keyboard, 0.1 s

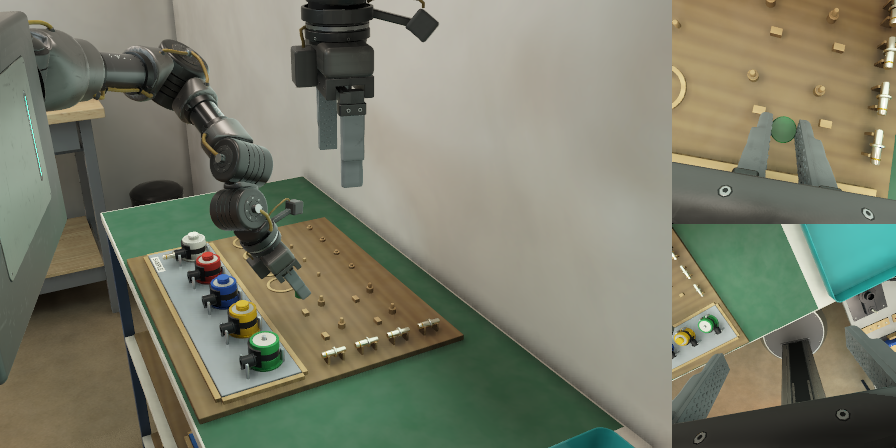R 0 231 673, 0 100 0, 21 0 -98, 110. L -75 627 1078, 45 86 23, 44 0 -90, 23. Base. Camera 1539, -1 42 91, 100 1 0

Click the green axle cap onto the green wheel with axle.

L> a8 r2 s19 x23
